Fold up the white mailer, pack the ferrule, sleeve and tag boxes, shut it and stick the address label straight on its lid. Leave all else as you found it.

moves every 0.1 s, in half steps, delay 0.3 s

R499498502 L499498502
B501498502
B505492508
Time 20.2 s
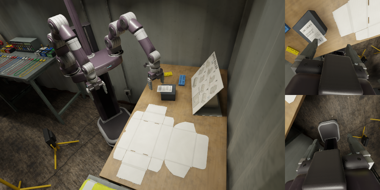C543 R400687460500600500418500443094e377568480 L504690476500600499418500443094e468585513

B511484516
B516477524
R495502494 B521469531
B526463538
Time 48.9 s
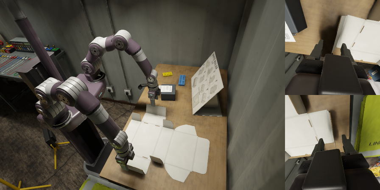C543 R457710346501600501466501406060e425592363 L498710454501600499466499406060e461593464

R496500502501500498500 L497528483488502503500
R496498505500500500460
R499498502500500500472
L500498500500500500460
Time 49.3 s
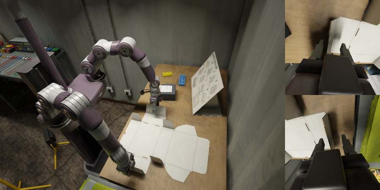C543 R457721344505599513464514408043e426602355 L498721447495599488464487408056e466603463

L500500500500500500460
L499500502500500500460
L497500500500500500482
hold
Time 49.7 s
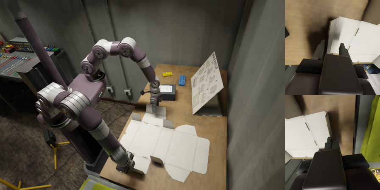C543 R456721344505599513464514408006e426603354 L498721447495599487464486408033e467604463

hold
R498498503497500500500
R498486509488500506500
R503474512478500509500
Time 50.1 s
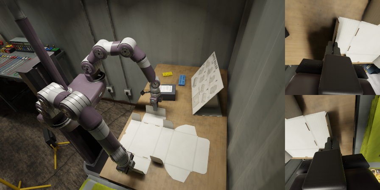C543 R457721344505599513464514408006e426603354 L498721447495599487464486408007e467604463

R503478510484500505500
hold
L499500502
hold
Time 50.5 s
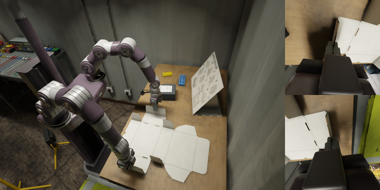C543 R457718346501600503464503407006e428599359 L498721447495599487464486408007e467604463

R499496502497500500500 L497498500503500500500
R502478514485500507500 L495486496514500495500
R507460528473500510500 L493470490524500491500
R512450538469500512500 L490458480529502487500
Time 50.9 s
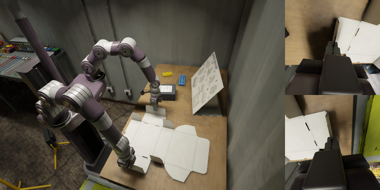C543 R457718346501600502464502407006e428599360 L498721447495599487464486408007e467604463

R515448543469500512500 L487454473532502487500
R519454549473500510500 L487448463533500485500
R519468551480500507500 L482448454528500489500
R506492522489500504500 L479454447524502491500
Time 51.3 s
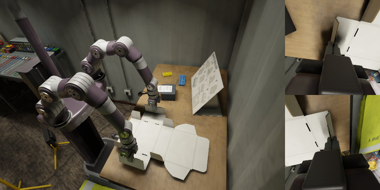C543 R459709352492598481464480409006e429594371 L497715444503600506464507407007e462599456

R494514488 L480464450522502491500
R485528469507500498500 L491490478513500492500
R483534465510500497538 L505514514
R488528476 L512528534494500501500
